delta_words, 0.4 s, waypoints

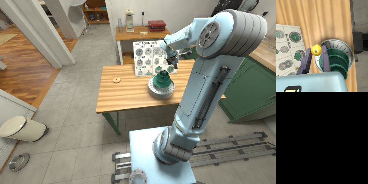R 273 418 543, 50 86 7, 13 1 -99, 26. Base. Camera 1491, 0 80 60, 100 0 0

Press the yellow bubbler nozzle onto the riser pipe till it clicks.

R left 73 up 32 near 43 tipaway 0 close 9
